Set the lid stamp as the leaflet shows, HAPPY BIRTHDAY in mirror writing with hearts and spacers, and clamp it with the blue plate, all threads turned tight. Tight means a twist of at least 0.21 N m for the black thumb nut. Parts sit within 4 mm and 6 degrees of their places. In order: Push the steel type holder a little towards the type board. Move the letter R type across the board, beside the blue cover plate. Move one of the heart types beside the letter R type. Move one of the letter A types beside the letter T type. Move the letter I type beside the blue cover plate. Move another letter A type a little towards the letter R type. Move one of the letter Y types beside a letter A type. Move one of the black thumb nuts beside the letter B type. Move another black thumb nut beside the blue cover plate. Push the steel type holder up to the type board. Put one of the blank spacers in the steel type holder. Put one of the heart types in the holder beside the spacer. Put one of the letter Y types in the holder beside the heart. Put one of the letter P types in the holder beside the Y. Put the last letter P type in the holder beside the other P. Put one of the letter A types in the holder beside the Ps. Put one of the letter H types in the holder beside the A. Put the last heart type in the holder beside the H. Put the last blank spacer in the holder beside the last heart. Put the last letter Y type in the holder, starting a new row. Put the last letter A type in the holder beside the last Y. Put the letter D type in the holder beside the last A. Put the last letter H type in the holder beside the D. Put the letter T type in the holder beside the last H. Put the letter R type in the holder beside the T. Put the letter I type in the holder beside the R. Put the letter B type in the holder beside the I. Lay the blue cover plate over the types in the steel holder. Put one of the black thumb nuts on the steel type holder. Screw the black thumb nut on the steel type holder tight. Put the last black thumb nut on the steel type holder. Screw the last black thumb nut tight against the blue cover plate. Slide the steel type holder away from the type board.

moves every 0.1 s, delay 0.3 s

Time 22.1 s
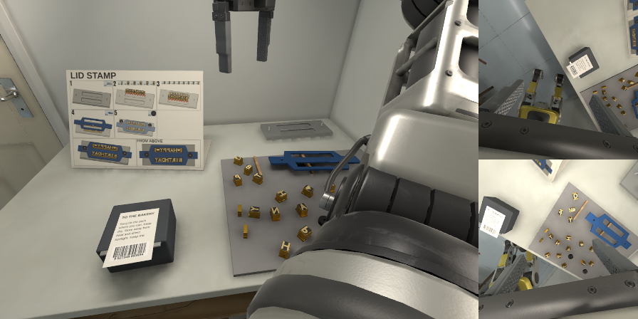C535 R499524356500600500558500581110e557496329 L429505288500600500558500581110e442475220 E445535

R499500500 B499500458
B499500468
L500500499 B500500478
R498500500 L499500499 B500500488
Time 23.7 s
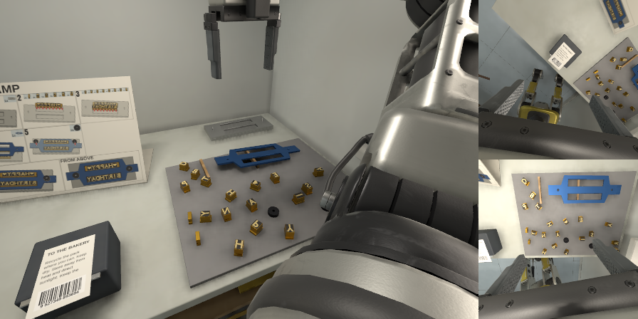C535 R499528356500600500587500549110e560496326 L429505288500600500558500581110e442475221 E445535

R501521500500548500500e502494493
R501520499500548500500e501495494
R500520499500548500500e501496495
R500520499500548500500
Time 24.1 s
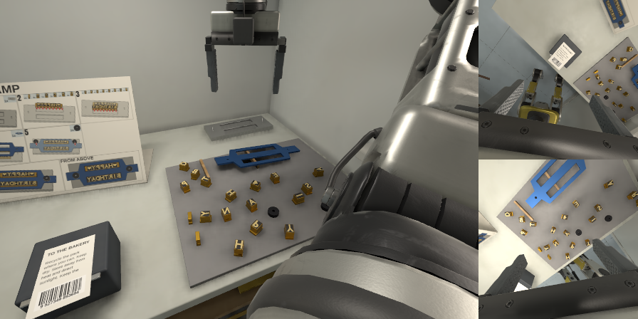C535 R499537355501600500598499480110e562492322 L429505288500600500558500581110e442475221 E445535

R500521499500548500500
R501520499500548500500
R501520499500548500500
R501520499501548500500e498497499
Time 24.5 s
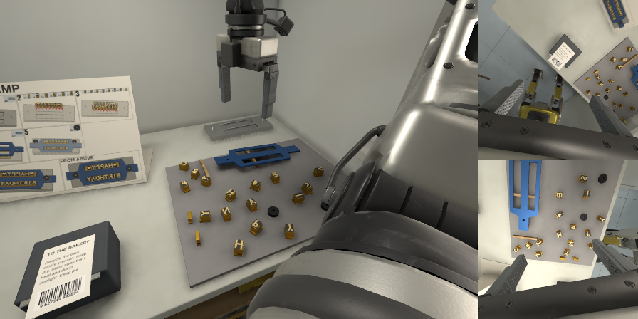C535 R499545355501600500561499421110e562489319 L429505288500600500558500581110e442475221 E445535

R500521499501548500500e499501502
R500521500500548501500e499502503
R501520500500548500500e497500502
R501520499500548500500e498503504
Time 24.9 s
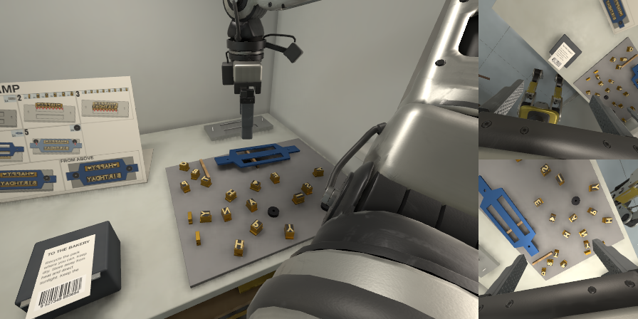C535 R500553355501600500502500400110e560486317 L429505288500600500558500581110e442475222 E445535

R500520499500548500500e496500503
R500520499500547500500e497501504
R501517499500545500500e495498502
R501513499500541500500e496498501
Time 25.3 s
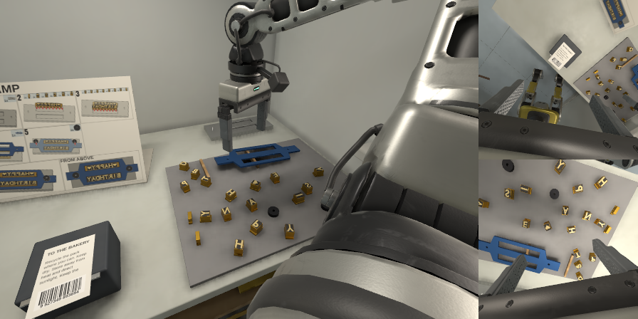C535 R500563354500600500429500429110e559486319 L429505288500600500558500581110e442475222 E445535

R501508499500530500500e499502502
R500505500500519500500e500503502
R500502500500509500500e500501501
hold
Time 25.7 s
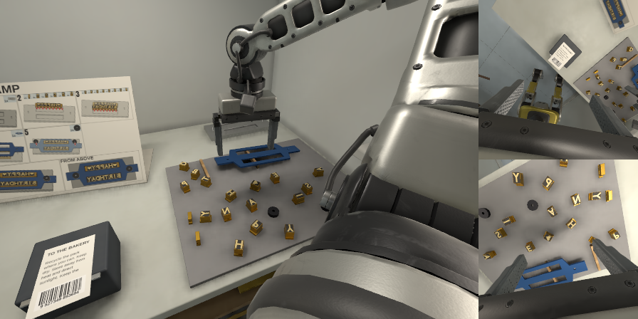C535 R500570354500600500402500479110e557486320 L429505288500600500558500581110e442475221 E445535

hold
hold
Re504505503
Re511515508
Re516524511
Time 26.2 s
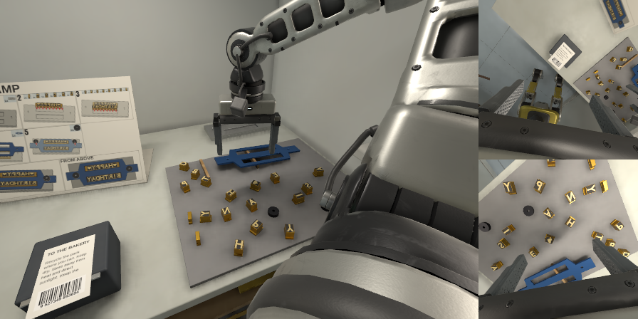C535 R500571354500600500400500496110e557487320 L429505288500600500558500581110e442475222 E445535

R500501500e516528512
Re514529512
Re513530512
Re511531511
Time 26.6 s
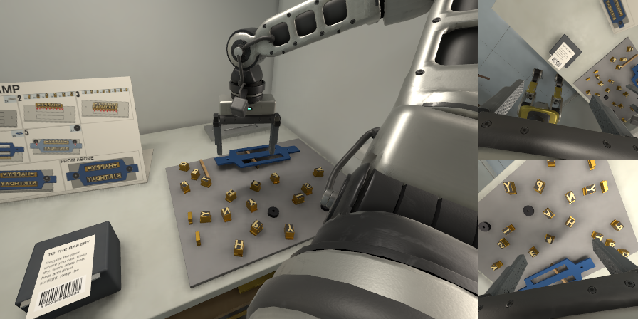C535 R500571354500600500400500496110e561493323 L429505288500600500558500581110e442475221 E445535

Re509532511
Re508533510
Re504533510
Re502532509
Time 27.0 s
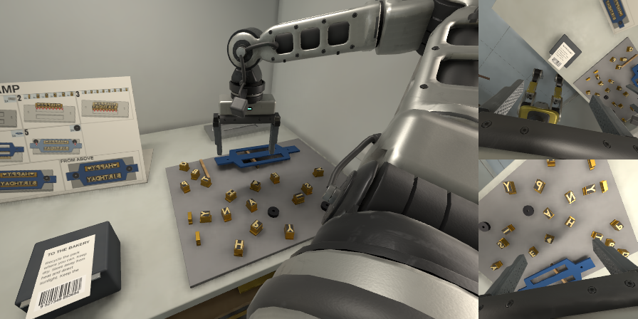C535 R500571354500600500400500496110e567505328 L429505288500600500558500581110e442475221 E445535

Re500530508
Re500526506
Re500520504
Re498517504
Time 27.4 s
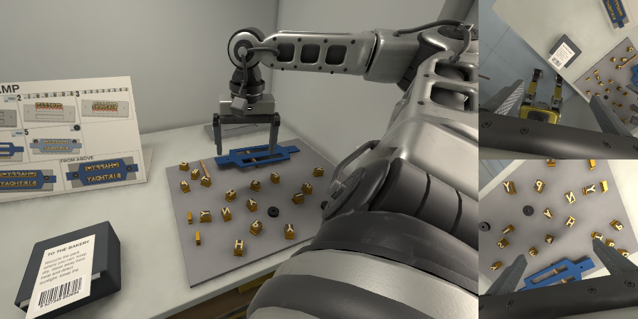C535 R500571354500600500400500496110e569520332 L429505288500600500558500581110e442475221 E445535

hold
R500500504501500500500e499507502
R500500510502499501500e498505502
R499500520504498502500
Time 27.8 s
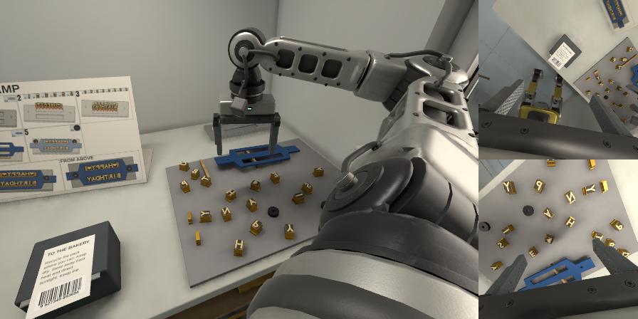C535 R500571354500600500400500496110e568529334 L429505288500600500558500581110e442475221 E445535

R499500533507497503500
R499500544509495503500
R498500550510494503500
R498500552510494503500
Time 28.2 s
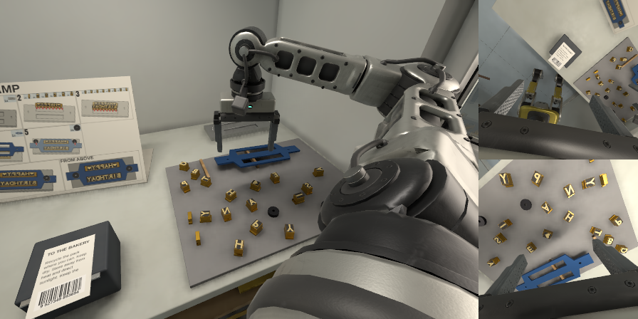C535 R500571357499600502400499495110e568531335 L429505288500600500558500581110e442475222 E445535

R498499552511495503500
R498498552512495503500
R498498552512494503500
R498500553512494503500
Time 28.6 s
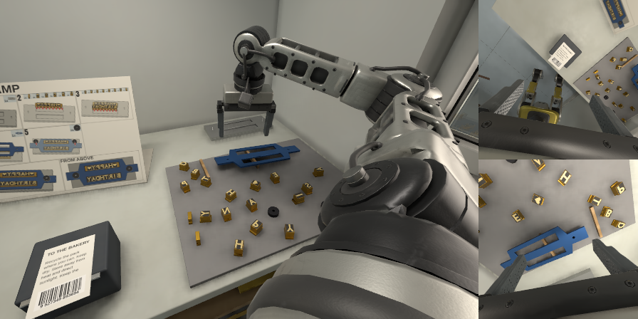C535 R499571379493599516401496486110e565536337 L429505288500600500558500581110e442475221 E445535

R498502553512495503500
R498509553512495503500
R498519552512495502500
R498528552512495502500
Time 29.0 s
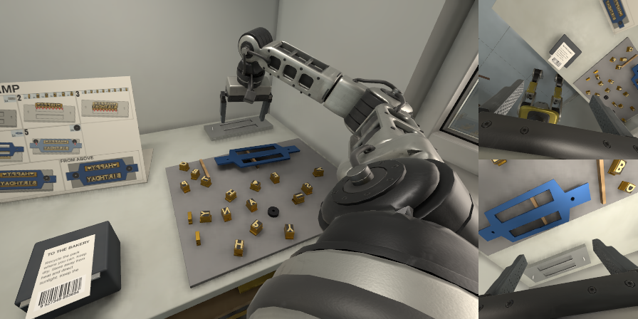C535 R499571401487594531403494477110e558543340 L429505288500600500558500581110e442475221 E445535

R498534553512495502500
R498537552512495502500
R498537548512496501500
R499531539510497501500
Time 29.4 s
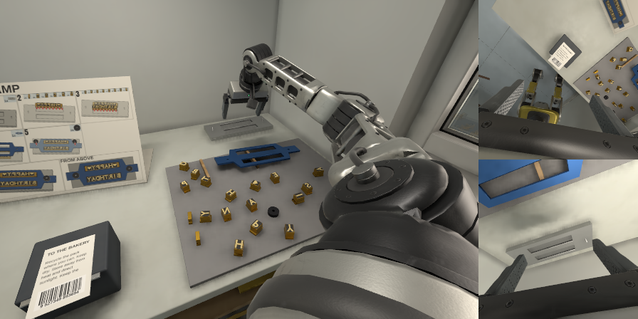C535 R498578423481588544405495469110e550549343 L429505288500600500558500581110e442475221 E445535

R499521527507498501500
R500511515504499500500
R500504506
hold
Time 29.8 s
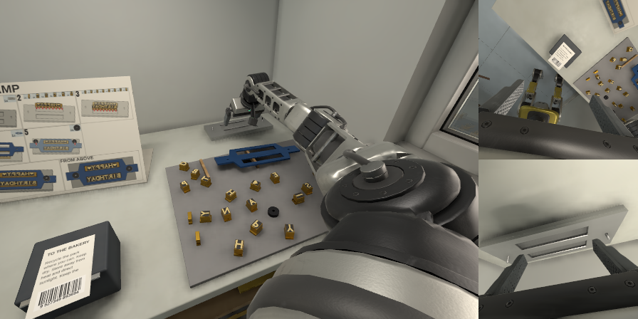C535 R498593443476580555407499462110e535554345 L429505288500600500558500581110e442475221 E445535

hold
hold
R500502500
R500505500
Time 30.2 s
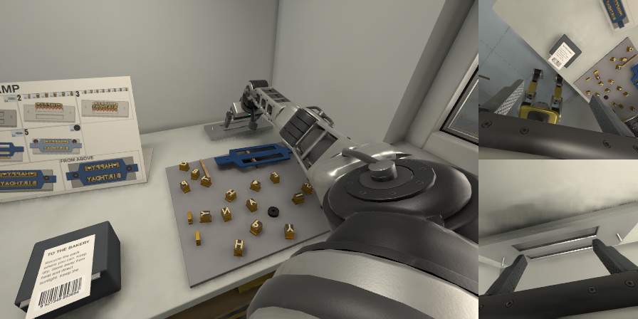C535 R497596447476578558408500461110e530554346 L429505288500600500558500581110e442475221 E445535

R499506500
R499506500
R500505500
R501506500
R501505499
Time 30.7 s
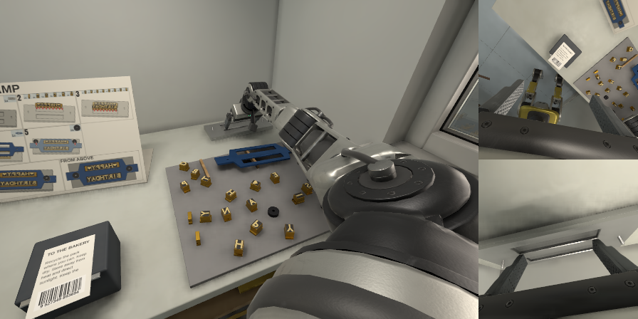C535 R498598447476578558408500461110e530554346 L429505288500600500558500581110e442475222 E445535

R500505497
R500503497
R499501496
R498500496
